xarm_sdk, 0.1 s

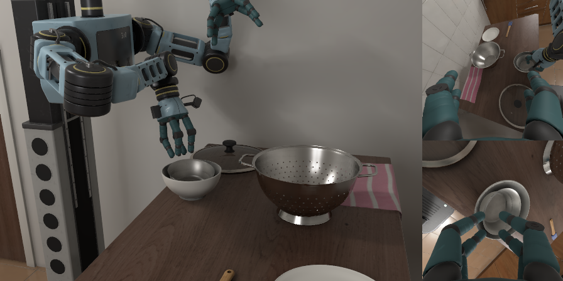R 368 -162 107, 29 -24 -93, 71 -59 38, 22, tips 18 -20 131, 19 18 131, -19 18 131, -19 -19 131. L 459 42 395, 40 -65 -65, -91 -20 -36, 112, tips 19 66 131, 19 -66 131, -19 -66 131, -19 66 131. Camera 780 -1188 496, -29 90 -31, 95 30 -2
right.set_servo_cartesian([368.1, -162.1, 106.8, 157.7, -0.1, 50.6])
right.set_gripper_position(165)
right.move_thumb(18.1, -19.8, 131.2)
right.move_index(18.6, 18.1, 130.9)
right.move_middle(-18.6, 18.2, 130.8)
right.move_ring(-18.6, -19.4, 131.5)
left.set_servo_cartesian([459.0, 41.9, 395.0, -150.9, -42.1, -97.9])
left.set_gripper_position(850)
left.move_thumb(18.6, 66.1, 131.0)
left.move_index(18.6, -66.2, 131.0)
left.move_middle(-18.6, -66.2, 131.0)
left.move_ring(-18.6, 66.2, 131.0)

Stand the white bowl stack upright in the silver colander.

right.set_servo_cartesian([376.5, -169.3, 125.3, 151.7, 0.0, 50.0])
right.set_gripper_position(151)
right.move_thumb(18.5, -18.4, 131.2)
right.move_index(18.6, 18.0, 130.9)
right.move_middle(-18.6, 18.8, 130.3)
right.move_ring(-18.6, -18.5, 131.5)
left.set_servo_cartesian([459.2, 42.0, 395.0, -150.8, -42.1, -97.9])
